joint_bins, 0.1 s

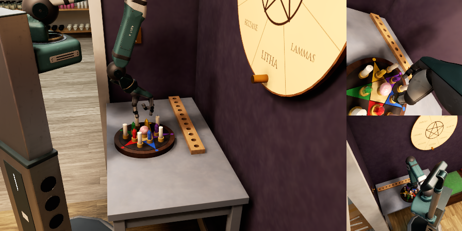R joints 32 67 134 -56 -10, 357 -172 140, -7 -8 -99, 92 -40 -3, 30, tips 15 16 125, 15 78 126, 6 43 74. Torso joints 895. Base. Camera -519 -1061 782, 68 57 -46, 64 -77 1

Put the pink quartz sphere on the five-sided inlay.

136 116 134 136 137 80 128 128 128 128 128 128 128 128 128 128 128 128 128
